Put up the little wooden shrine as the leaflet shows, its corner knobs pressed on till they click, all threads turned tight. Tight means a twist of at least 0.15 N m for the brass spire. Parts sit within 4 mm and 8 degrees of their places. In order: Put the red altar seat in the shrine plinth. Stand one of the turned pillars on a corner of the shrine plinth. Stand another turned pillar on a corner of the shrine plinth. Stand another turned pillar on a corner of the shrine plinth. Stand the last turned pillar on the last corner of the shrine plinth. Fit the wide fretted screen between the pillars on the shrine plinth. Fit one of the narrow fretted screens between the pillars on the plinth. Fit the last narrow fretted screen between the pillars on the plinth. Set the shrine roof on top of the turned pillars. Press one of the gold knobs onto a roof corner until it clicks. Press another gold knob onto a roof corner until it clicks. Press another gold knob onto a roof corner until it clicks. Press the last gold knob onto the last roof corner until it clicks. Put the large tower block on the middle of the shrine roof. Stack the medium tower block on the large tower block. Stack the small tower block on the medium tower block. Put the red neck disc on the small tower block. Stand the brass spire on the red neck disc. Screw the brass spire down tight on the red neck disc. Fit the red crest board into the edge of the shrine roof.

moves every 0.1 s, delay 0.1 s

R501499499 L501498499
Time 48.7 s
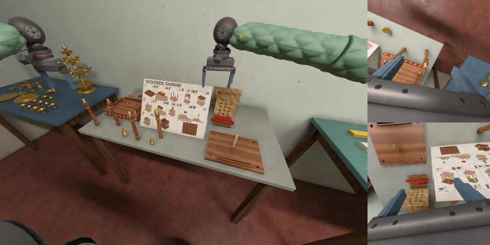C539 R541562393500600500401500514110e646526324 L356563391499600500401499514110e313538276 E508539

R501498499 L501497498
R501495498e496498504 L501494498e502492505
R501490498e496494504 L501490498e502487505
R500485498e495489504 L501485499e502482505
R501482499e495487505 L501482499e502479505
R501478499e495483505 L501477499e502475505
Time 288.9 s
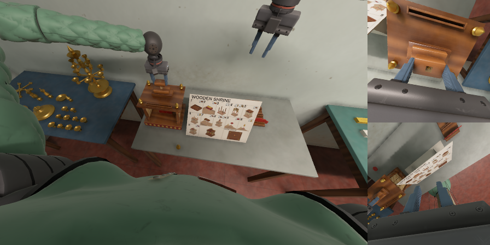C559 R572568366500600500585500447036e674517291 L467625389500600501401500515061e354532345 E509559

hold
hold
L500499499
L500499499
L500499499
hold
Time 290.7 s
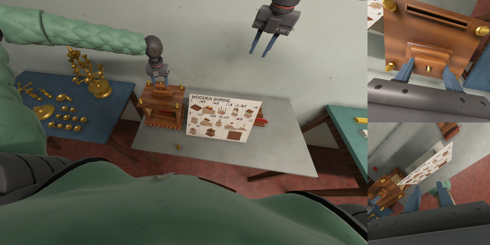C559 R572568366500600500585500447036e674517291 L468629390500600500401500515061e355534346 E509559

L500505499
L500505499
L499504499
L499503499
L500501499
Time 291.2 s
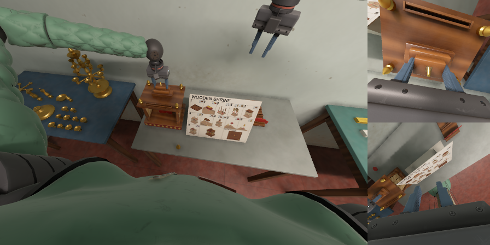C559 R572568366500600500585500447036e674517291 L467633390500600500401500515061e355536346 E509559

hold
L500500499
hold
L500499499
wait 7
L500498499500500500515
L500499499
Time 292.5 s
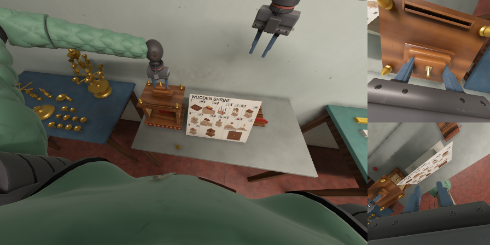C559 R572568366500600500585500447036e674517291 L467633390500600500401500515061e355536347 E509559

hold
hold
L500499499
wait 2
L500497499
L500491499
L500484499
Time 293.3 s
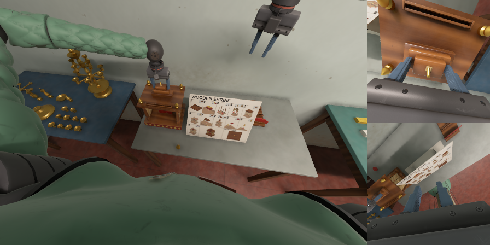C559 R572568366500600500585500447036e674517291 L467633390500600500401500515076e355536347 E509559

L500476501
L499474505499499500500
L498484518498496499500e508495506
L497499532497494499500
L496515541496493499500
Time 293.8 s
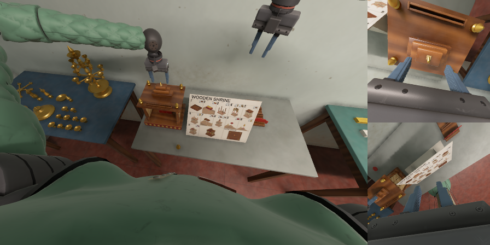C559 R572568366500600500585500447036e674517291 L467624394501600499401501513076e355533346 E509559

L495525544496492500496
L495533543496492500500e524518520
L496535541497492500496e527519521
L496537538497492500500e527523520
L496539536497492500500e530526521
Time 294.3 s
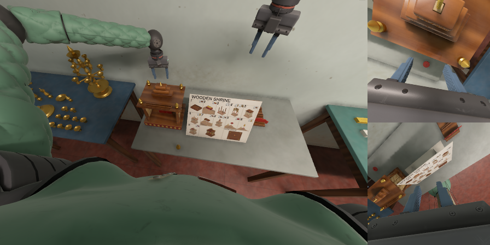C559 R572568366500600500585500447036e674517291 L465639418502600491400502497069e366541355 E509559

L496541533497493500500e531529521
L496544532497493500500e532532519
L497547529497493500500e535535519
L497549526497494500500e534536516
L497550521498494500500e536538516
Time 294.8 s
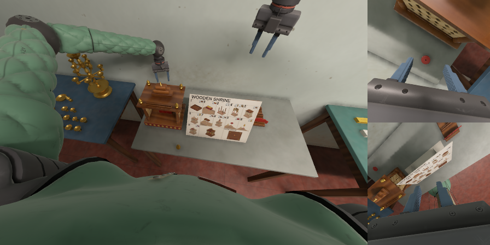C559 R572568365500600500585500447036e674517291 L463660434503599485401501485069e377553361 E509559

L498550516498495500500e534540512
L499546510499496500500e532536510
L499541504499497500500
L499529501
L500517499
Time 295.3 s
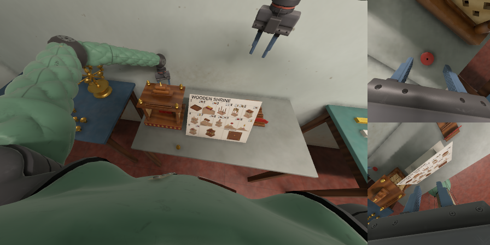C559 R572568365500600500585500447036e674517290 L462687442505598480403500477069e389571365 E509559

L499507498
hold
hold
hold
hold
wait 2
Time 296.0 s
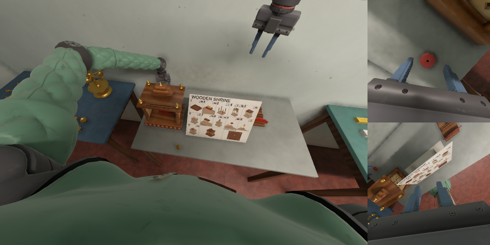C559 R572568365500600500585500447036e674517290 L462690442505598480403500477069e390572365 E509559

hold
L499498499
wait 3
L500504499
L500511499500500501500
L500520499
L500525499
L500522498e519519502
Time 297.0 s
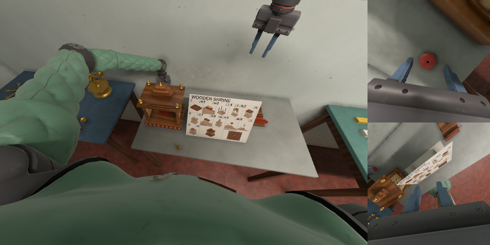C559 R572568365500600500585500447036e674517291 L462696442504598480403500477069e393577366 E509559

L500513499
L500504500501500500500
hold
hold
L500498499500500500460
